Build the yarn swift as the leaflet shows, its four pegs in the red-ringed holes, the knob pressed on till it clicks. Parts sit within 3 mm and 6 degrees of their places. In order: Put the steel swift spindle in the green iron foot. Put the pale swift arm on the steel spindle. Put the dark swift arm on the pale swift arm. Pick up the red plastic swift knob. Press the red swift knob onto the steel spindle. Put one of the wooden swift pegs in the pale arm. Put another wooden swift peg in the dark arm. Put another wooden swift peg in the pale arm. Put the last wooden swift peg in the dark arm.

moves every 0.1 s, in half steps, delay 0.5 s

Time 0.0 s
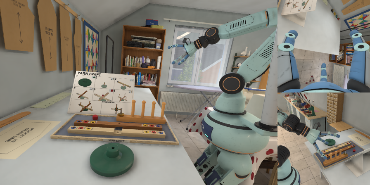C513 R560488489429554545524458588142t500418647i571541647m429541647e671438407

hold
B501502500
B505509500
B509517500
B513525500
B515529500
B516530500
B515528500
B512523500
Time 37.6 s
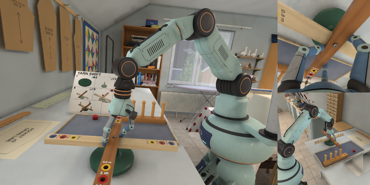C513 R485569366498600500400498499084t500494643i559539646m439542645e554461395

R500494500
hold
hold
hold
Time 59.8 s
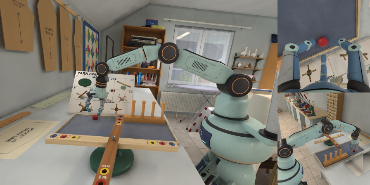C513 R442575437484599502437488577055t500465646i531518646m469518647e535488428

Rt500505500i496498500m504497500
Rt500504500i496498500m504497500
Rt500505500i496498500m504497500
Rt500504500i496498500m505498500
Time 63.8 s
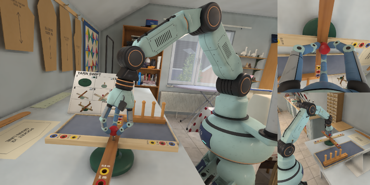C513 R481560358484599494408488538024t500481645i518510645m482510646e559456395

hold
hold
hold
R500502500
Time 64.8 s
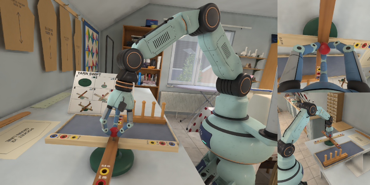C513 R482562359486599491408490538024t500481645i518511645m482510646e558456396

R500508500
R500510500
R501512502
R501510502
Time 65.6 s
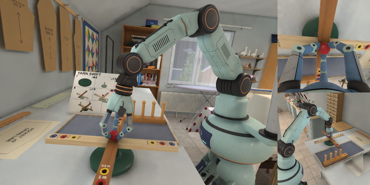C513 R482565358486599493408489538024t500481645i518511645m482510646e557458394

R500512500
R500518500
R500522500
R500524500
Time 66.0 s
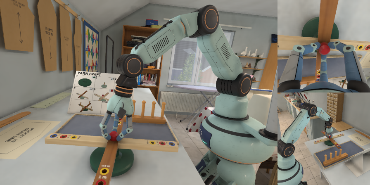C513 R482566358486599493408489538024t500481645i518511645m482510646e557458394

R501528502i474484483m527484482
R501532502
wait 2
R498522501
R498514501
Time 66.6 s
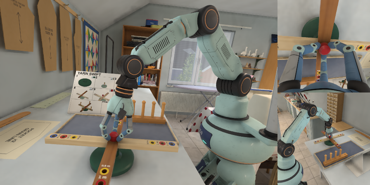C513 R482567358485599493408489538024t500482645i518511645m482510645e557458394

R498506501
R498498501
R498498501
hold
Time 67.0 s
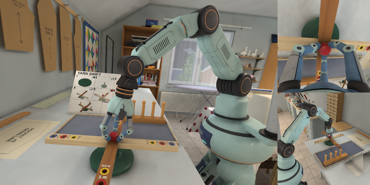C513 R482567358485599493408489538024t500483644i519511645m483511644e557459394

R501498502
hold
hold
hold
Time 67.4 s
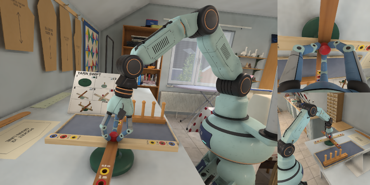C513 R482567358486599493408489538024t500482645i519511645m483511645e557459394

R500498500
hold
hold
Rt500510495i486492493m515492493
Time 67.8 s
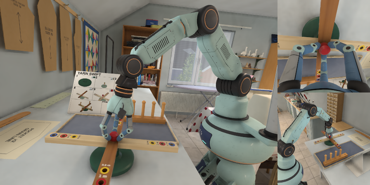C513 R482566359486599493408490538024t500482645i519510645m482511645e557458394

Rt500501500i499500500m501500500
Rt500498500i502501500m498501500
Rt500496500i503502500m497502500
Rt500492500i505503500m494503500
Rt500491501i506504500m493503500
R500500500i504502500m495502500
Rm498501501
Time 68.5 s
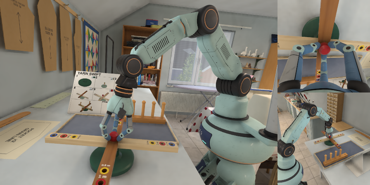C513 R482566358486599493408489538026t500481645i519511646m482511646e557458394

Ri500500501
hold
hold
hold
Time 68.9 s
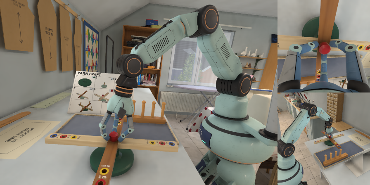C513 R482566359486599493408489538039t500473646i524514646m476514646e557458394

R500486500
R500464500
R510448513499494503500
R527444538501486506500
R544452562499480509500
R557466578500472511500
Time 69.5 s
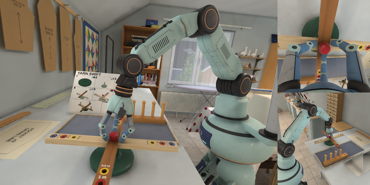C513 R482566359486599493408489538044t500470646i526515647m474515647e557458394

R562480584501470513500
R564484588501468513500
R564484588501468513500m499500500
R562484589501468513500
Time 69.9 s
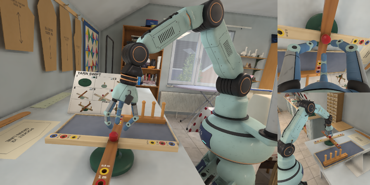C513 R485555364483598492406486531044t500470646i526515647m474515647e563451398

R561484587501470513500
R564484588501468513500
R564484590502468514500
R564486588501468513500
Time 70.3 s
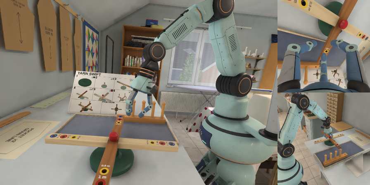C513 R499550382475596487403476509044t500470646i526515647m474515647e577438410

R562486589501468513500
R562486589501468513500
R561486587503468512500
R563486586503466512500
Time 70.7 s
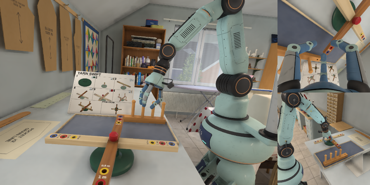C513 R513547401469593481407466487044t500470646i526515647m474515647e593430419

R561486587501468513500
R562484589501468513500
R555498579501470513500
R545520564502474510500
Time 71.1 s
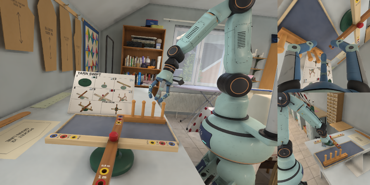C513 R527543420464589473417456466044t500470646i526515647m473515647e608426423

R527536543501480506500
R510542518
R501534502
R499516498
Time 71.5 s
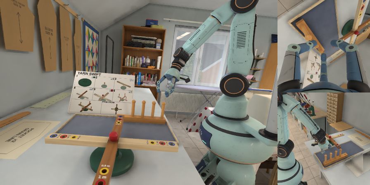C513 R540540438462585465432448448044t500470646i526515647m473515647e614425422

hold
hold
R495514498t500504501i495497500m505497500
R491528495502498499500
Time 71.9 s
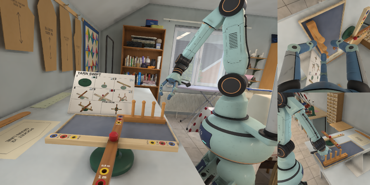C513 R545547445462584461441445441044t500470646i526515647m473515647e606427429

R488534492t500505500i495497500m505497500
R488532488t500506500i495497500m505497500
R491526489t500506500i495497500m505497500
R492520492t500506500i495497500m505497500
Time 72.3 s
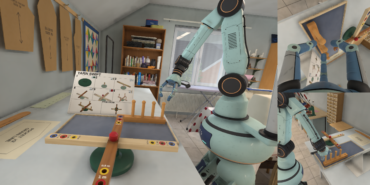C513 R545548445462584461441446440044t500470646i526515647m474515647e605427430

R496510495t500506500i495497500m505497500
Rt500506500i495497500m505497500
R500500500t500503500i497498500m503498500
Rt500505497i492495496m508496496
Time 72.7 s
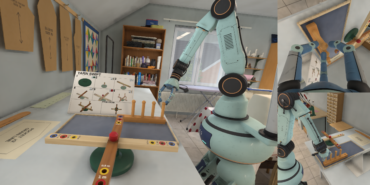C513 R543555443463584461441446439030t500477647i520511647m480512647e599429434

Rt500510494i485491491m514492491
Rt500514492i481489487m519489487
Ri481490488m518490489
Ri482490489
hold
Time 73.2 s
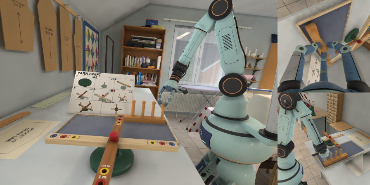C513 R542557442463584461441446439020t500483648i516509648m484509648e597430435

hold
R500476500
R498452496
R496434480
R491430458500496500500
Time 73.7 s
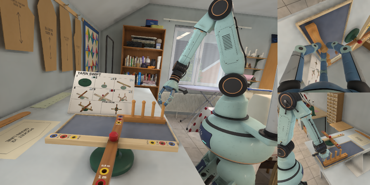C513 R542557442463584461441446439017t500484646i514508646m485508646e597430435

R487446429500492500500
R483472409500490500500
R482488401500490500500
R481492399499490498500
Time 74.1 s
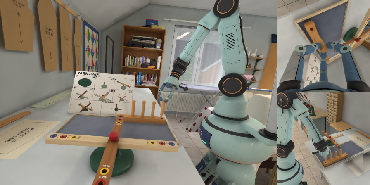C513 R542551442463585462441447439017t500484646i514508646m485508646e601428432

R483492399499490498500
R481492399500490500500
R480492398498488501500
R481492399498488501500
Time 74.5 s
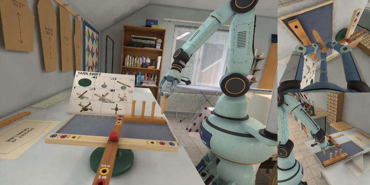C513 R538541425465585461445447436017t500484646i514508646m485508646e613425422

R482492397500490500500
R481492395499490498500
R482494397499490498500t500512494i482491489m518492490
R481494399500490500500
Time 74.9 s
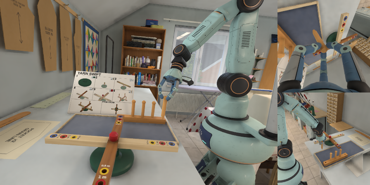C513 R534539403469586459449449431017t500484646i514508646m485508646e616425422

R480496402498490501500
R484502411497490499500
R489518439499492498500
R495528472
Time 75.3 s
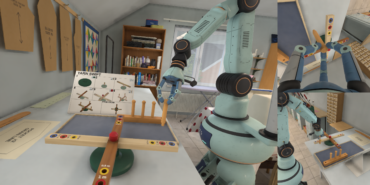C513 R530537381473586457454450427017t500484646i514508646m485508646e611426422

R497522493
hold
hold
hold
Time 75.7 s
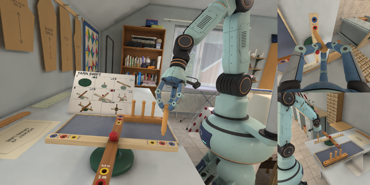C513 R526537362477587456459450424017t500484646i514508646m485508646e603427418

R502504495504500500500
R505508491508500499500
R504506494506500499500
hold
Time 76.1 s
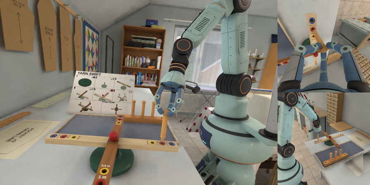C513 R526541360477587455459450424017t500484646i514508646m485508646e598428415

hold
hold
R500502500
R498504501502500499500
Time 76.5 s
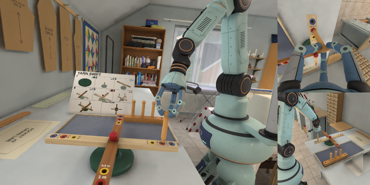C513 R526542359478588459459453422017t500484646i514508646m485508646e598429415

R498506501
R498506501
R500504500
R500504500
R500506500
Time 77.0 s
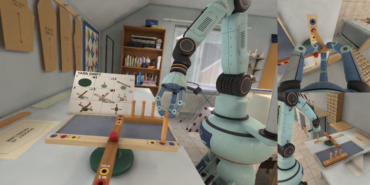C513 R526542359477588459459453422017t500484646i514508646m485508646e598429414

R500508500
R501510502
R499510503
R500508504i481492490m519493490
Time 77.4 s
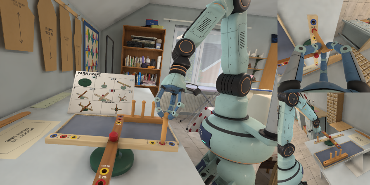C513 R526543359478589460459454421017t500484646i514508646m485508646e597429414

R502506504
R501506502
R499504503
R498502501
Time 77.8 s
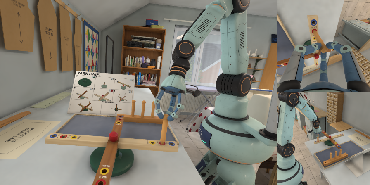C513 R526545359478589460459454421017t500484646i514508646m485508646e596429414

R500500500
hold
hold
Rt500508496i485493492m514494492
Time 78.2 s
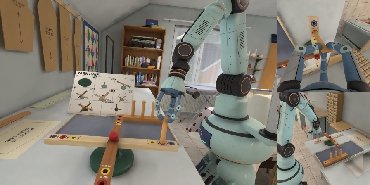C513 R526547360478589460459454421017t500484646i514508646m485509646e595430413

Rt500503499i495498498m505498498
Rt500499500i501501500m499501500
Rt500497500i503502500m498502500
Rt500495500i504502500m496502500
Rt500486500i511507499m489506499
Rt500489501i510506500m491505500
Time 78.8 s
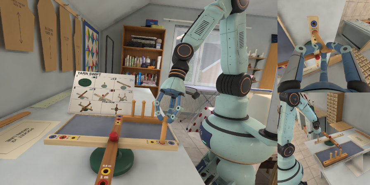C513 R526547360478589460459454421017t500484646i514508646m485509646e594430413

Ri507504500
hold
hold
hold
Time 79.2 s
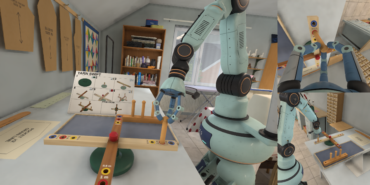C513 R526547360478589460459454421023t500481646i517510647m483510646e594430413

hold
R501496502
R503478507
R506458515
R509446537498504501500
R511446563498510501500
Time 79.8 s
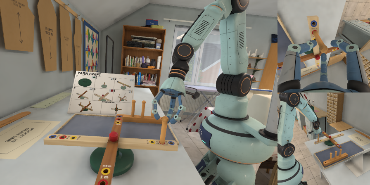C513 R526547360478589460459454421044t500470647i526515647m474515646e594430413

R510466585498516501500
R507492597498520501500
R506506602496522502500
R505508604497522503500
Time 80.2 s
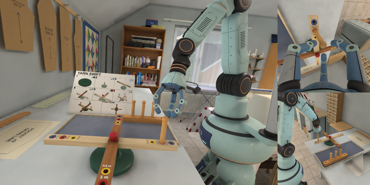C513 R527541362477589460459454422044t500470647i526515647m474515646e599428415

R506506606497524508500
R508508605496526510500
R507508603497524503500
R505508604500520496500
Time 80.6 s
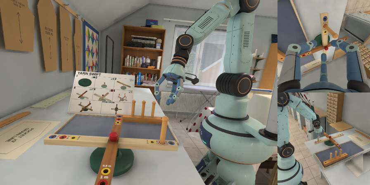C513 R529535381471587460450451428044t500470647i526515647m474515646e611426422

R503508603500520496500
R505508602500522500500
R505508604499524503500
R505512602499522503500
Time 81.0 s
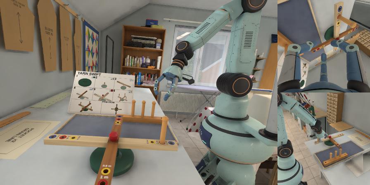C513 R530536403460584463442445440044t500470647i526515647m474515646e619425422

R502528586498520501500
R499546568498516501500
R495550539500510500500
R495542513
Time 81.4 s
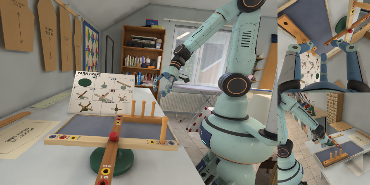C513 R531537426455583468433445451044t500470647i526515647m474515646e618425420

R497526499
hold
hold
hold
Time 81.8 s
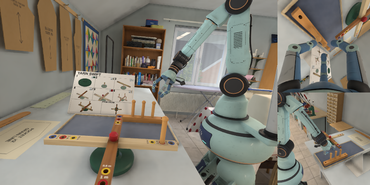C513 R532543443450582472428443461044t500470647i526515647m474515646e609426425

R497514499t500506500i496497500m504498500
R493528499
R488536497t500506500i496497500m504498500
R484534494499500503500t500506500i495498500m504498500
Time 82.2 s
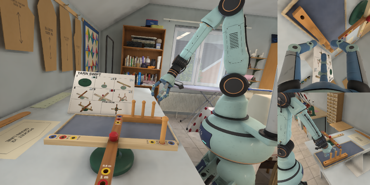C513 R531548443450582473427443461044t500470647i526515647m474515646e604427428

R486526493t500506500i495498500m504498500
R491518493500500500500t500506500i495498500m504498500
R494510496t500506500i496497500m504497500
Rt500506500i496497500m504497500
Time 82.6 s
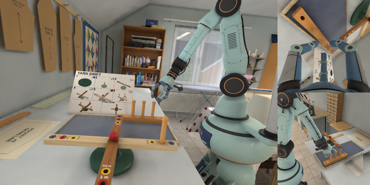C513 R530552443450582473427443461036t500475647i523513647m477514646e601428430

Rt500506500i496497500m504497500
Rt500503499i497498499m503498499
Rt500507496i490494495m510494495
Rt500512493i483491490m516491490
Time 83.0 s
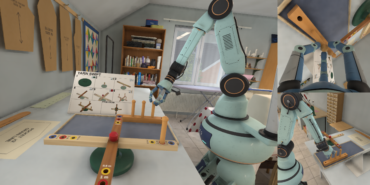C513 R527557442450582473428443461025t500482647i518511647m481511646e594430433

Rt500513492i482490489m518490489
Ri482491490
Rt500511494
hold
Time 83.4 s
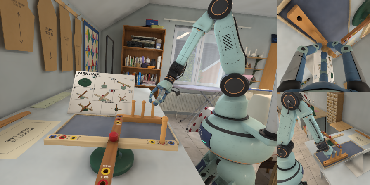C513 R527557442450582473428443461019t500486647i516509647m482510647e594430433

R500496500
R500476500
R497452497
R491434478
R485430454500498500500
R476450428502496499500i482493490m518491490
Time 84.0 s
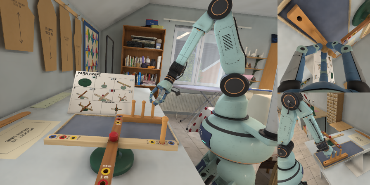C513 R527557442450582473428443461016t500488645i515508646m483509646e594430433

R468478409
R462492401500496500500
R464494400
R466496399500496500500
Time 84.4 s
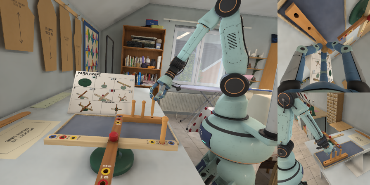C513 R526548440450582473428443461016t500488645i515508646m484509646e602428428

R467496397
R465494398498496501500
R464494400497496499500
R464494400499496498500
